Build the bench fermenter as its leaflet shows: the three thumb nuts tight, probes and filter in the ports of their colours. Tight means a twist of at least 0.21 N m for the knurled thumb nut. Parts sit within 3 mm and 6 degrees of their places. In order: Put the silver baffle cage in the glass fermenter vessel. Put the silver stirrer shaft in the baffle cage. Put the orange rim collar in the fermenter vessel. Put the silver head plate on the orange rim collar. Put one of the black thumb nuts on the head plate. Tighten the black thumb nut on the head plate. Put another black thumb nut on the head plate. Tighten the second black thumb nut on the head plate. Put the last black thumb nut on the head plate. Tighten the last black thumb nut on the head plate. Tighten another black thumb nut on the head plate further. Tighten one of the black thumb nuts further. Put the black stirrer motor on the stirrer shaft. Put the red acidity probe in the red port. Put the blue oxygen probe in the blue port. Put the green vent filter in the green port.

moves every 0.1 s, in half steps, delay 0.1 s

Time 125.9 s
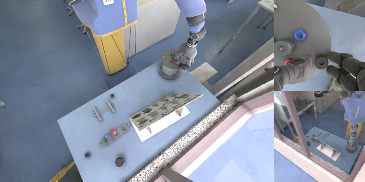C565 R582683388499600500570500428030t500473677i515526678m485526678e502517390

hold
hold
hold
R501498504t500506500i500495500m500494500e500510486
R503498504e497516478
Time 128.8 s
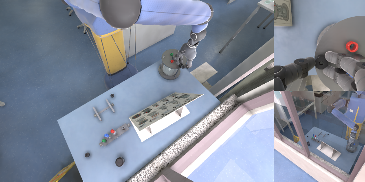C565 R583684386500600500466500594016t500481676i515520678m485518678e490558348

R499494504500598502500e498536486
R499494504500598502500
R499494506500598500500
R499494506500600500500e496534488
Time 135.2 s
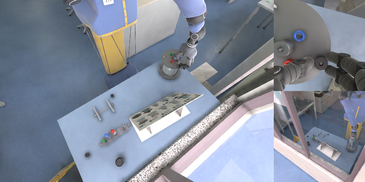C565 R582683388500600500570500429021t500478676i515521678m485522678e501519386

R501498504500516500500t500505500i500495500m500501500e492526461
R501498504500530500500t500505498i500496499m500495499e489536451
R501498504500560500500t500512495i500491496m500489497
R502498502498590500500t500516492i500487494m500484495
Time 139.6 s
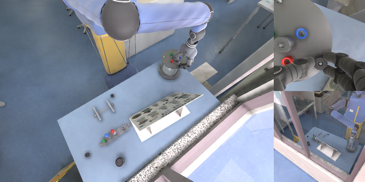C565 R582684388500600500578500438018t500479676i515518678m485520678e489566345

R503482504t500497500i500504500m500504500e499478506
R500466502t500493500i500508500m500507500e495468507
R490446500500494500500m500507500e484458502
R475434494500486500500m500504500e469454495
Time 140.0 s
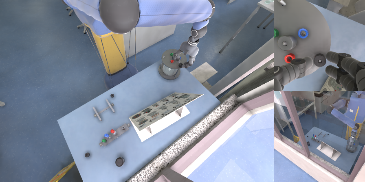C565 R581677388500600500580500440031t500473676i515525678m485526678e488559346

R449434484500468500500e447450484
R421448476500452500500e425450473
R404466466500442500500
R395482463500438502500
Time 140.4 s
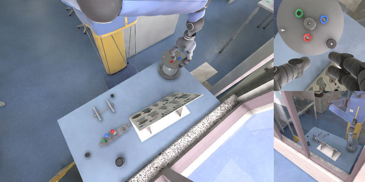C565 R569667383501600499593499462034t500471676i515527678m485528678e477550343

R395494463500436502500e407478464
R398500465500436502500e408480467
R396506465500436502500e406486470
R396510465500436502500e405492472
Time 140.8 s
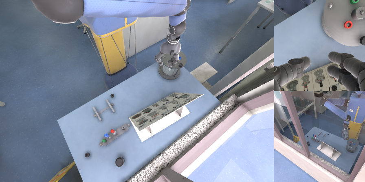C565 R544666374501600500599499515034t500471676i515527678m485528678e451543333

R396514465500436502500e403496474
R398516465500436502500e403500476
R398520467498438502500
R400524467498438502500e403528472
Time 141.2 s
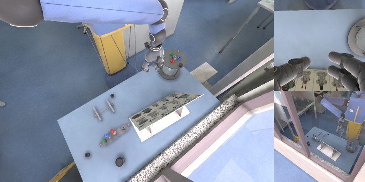C565 R524670367501600500584500554034t500471676i515527678m485528678e435542329

R400526467500438502500e397534473
R400528465500438502500e396528481
R402530466498438500500e399522489
R402534468498440500500e400526493
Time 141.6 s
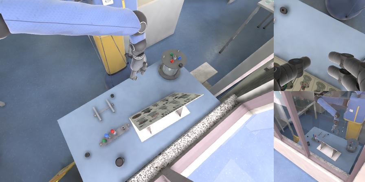C565 R502676359500600500551500586034t500471676i515527678m485528678e413547324

R404536468498440502500e400532493
R404540468498440502500e398534497
R406546468498442502500e399536499
R408548469498444500500e404542505
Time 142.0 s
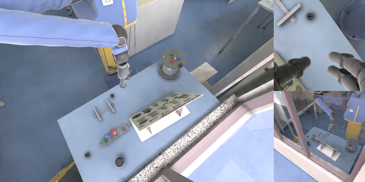C565 R481685351500600500508500600034t500471676i515527678m485528678e391553323

R413554471500446500500e404562505
R419562472500450500500e406580504
R432566476498458500500e415592503
R449564484498468500500e442578503
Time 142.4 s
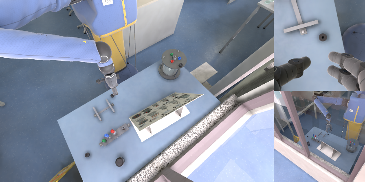C565 R462699345500600501469499595034t500471676i515527678m485528678e370565324

R469554493498480500500
R488538498498490500500
R496522503
R500506502
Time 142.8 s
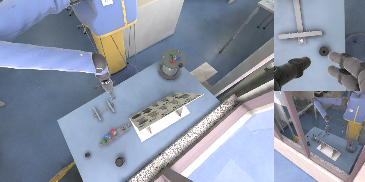C565 R456710343500600500457500590034t500471676i515527678m485528678e362576324

hold
hold
hold
hold
hold
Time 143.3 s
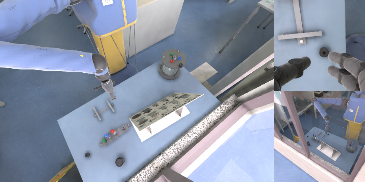C565 R456710343500600500457500590034t500471676i515527678m485528678e362577324

R503496504
hold
hold
R497516509500494500500e492528499
R496536511500490500500e491554497
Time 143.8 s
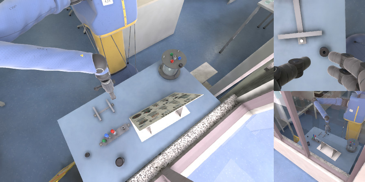C565 R456710343500600500457500590034t500471676i515527678m485528678e362579323

R492554513498488500500e491554495
R492558513498486500500
R496550511
R501536506
